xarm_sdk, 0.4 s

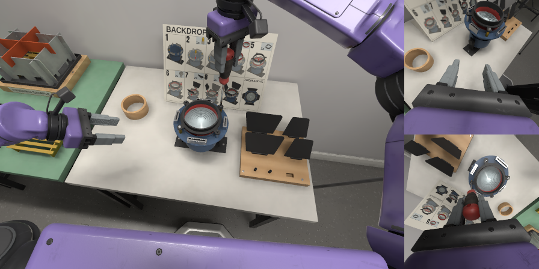R 521 -24 1102, 1 0 -100, -63 78 -1, 32. L 385 270 964, 39 -66 -64, -86 -51 0, 56. Base. Head 4 59. Camera 117 6 1416, 51 4 -86, 8 -100 0
right.set_servo_cartesian([520.8, -23.8, 1101.6, -179.6, 0.1, -140.9])
right.set_gripper_position(292)
left.set_servo_cartesian([385.1, 269.6, 963.5, 179.8, -50.0, -58.9])
left.set_gripper_position(503)
base.move(0.0, 0.0, 0.0)
head.move(4.5, 58.9)

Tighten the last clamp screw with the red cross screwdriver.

right.set_servo_cartesian([521.5, -24.9, 1106.7, -180.1, 0.1, -113.0])
right.set_gripper_position(202)
left.set_servo_cartesian([385.4, 269.4, 963.6, 179.8, -49.9, -58.9])
